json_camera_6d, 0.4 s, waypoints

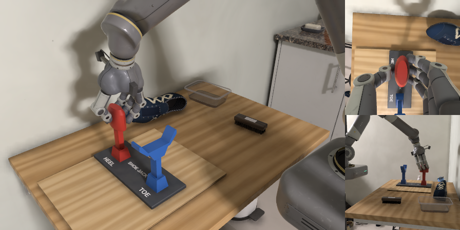R -157 -6 860, -20 68 70, 75 -35 55, 29, tips 0 -28 175, 30 17 178, 0 24 178, -30 20 178. Base. Camera 588, -1 -87 -49
{"arm": {"position": [-0.157, -0.006, 0.860], "rotation": [-0.626, -0.640, 0.445, 0.754, -0.353, 0.554], "gripper": 0.029, "thumb": [0.000, -0.028, 0.175], "index": [0.030, 0.017, 0.178], "middle": [0.000, 0.024, 0.178], "ring": [-0.030, 0.020, 0.178]}, "base": [0.000, 0.000, 0.000]}

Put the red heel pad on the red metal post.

{"arm": {"position": [-0.156, 0.004, 0.865], "rotation": [-0.626, -0.641, 0.444, 0.754, -0.353, 0.554], "gripper": 0.014, "thumb": [0.000, -0.004, 0.166], "index": [0.030, 0.003, 0.173], "middle": [0.000, 0.012, 0.174], "ring": [-0.030, 0.007, 0.173]}, "base": [0.000, 0.000, 0.000]}
